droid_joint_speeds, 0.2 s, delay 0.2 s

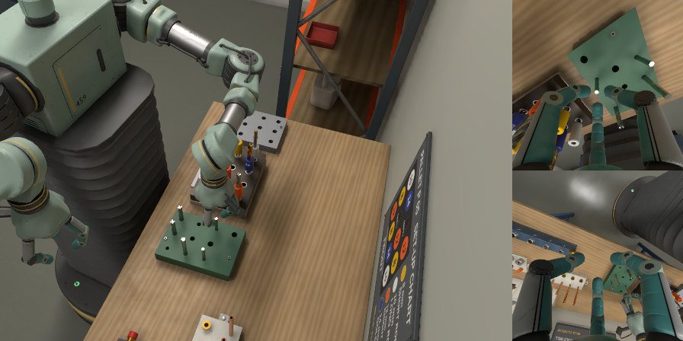R joints 99 80 -73 139 -118 133 103, 280 -353 280, 0 0 -100, 0 100 0, 45, tips 0 -31 146, 26 15 146, -26 15 146. L joints 79 4 -88 88 -137 111 -36, 462 -65 105, 0 0 -100, 11 -99 0, 24, tips 0 20 146, 17 -10 146, -18 -10 146. Torso joints 408. Base. Camera 759 -586 1041, -22 58 -78, 91 41 5

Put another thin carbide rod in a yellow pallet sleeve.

[0.00, 0.00, 0.00, 0.00, 0.00, 0.00, 0.00, 0.68, 0.000, 0.000, 0.000, 0.000, 0.000, 0.000, 0.000, 0.000, 0.000, -0.07, -0.01, -0.04, -0.05, -0.03, -0.08, 0.01, 0.91, 0.000, -0.013, 0.005, -0.011, 0.011, 0.001, 0.011, 0.011, 0.001, 0.000, 0.000, 0.000, 0.00]
